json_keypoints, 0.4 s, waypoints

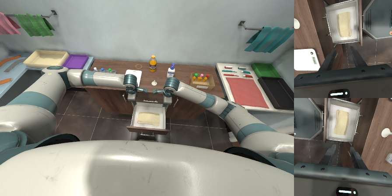R 483 -103 919, 14 0 -99, 99 -1 14, 55. L 489 122 917, 13 0 -99, -99 2 -13, 55. Base. Head 4 60. Camera 122 5 1595, 50 4 -87, 7 -100 0
{"right": {"points": [466.7, -102.9, 1038.3, 446.2, -102.6, 914.3, 520.2, -103.6, 924.6]}, "left": {"points": [473.9, 121.8, 1036.2, 452.2, 122.9, 912.4, 526.6, 121.5, 922.1]}, "base": [0.0, 0.0, 0.000], "head": [0.071, 1.047]}

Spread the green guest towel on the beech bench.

{"right": {"points": [466.6, -103.3, 1050.0, 446.1, -102.9, 926.0, 520.1, -103.9, 936.3]}, "left": {"points": [473.9, 121.2, 1048.4, 452.2, 122.3, 924.5, 526.6, 120.9, 934.3]}, "head": [0.071, 1.046]}
